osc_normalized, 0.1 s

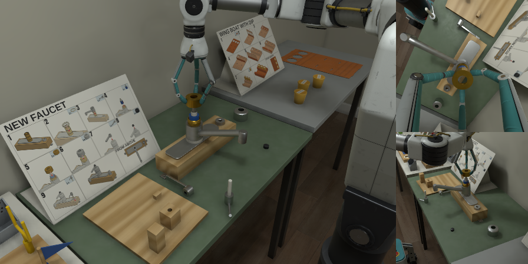R 583 -179 224, 0 0 -100, 100 4 0, 45, tips 0 -28 197, 26 15 198, -24 15 198. Base. Camera -18 521 718, 53 -64 -56, -77 -64 0

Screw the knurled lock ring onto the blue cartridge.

[-0.003, 0.003, -0.022, 0.000, 0.000, 0.000, 0.66, 0.000, 0.000, 0.000, 0.000, 0.000, 0.000, 0.000, 0.000, 0.000, 0.000, 0.000, 0.000]
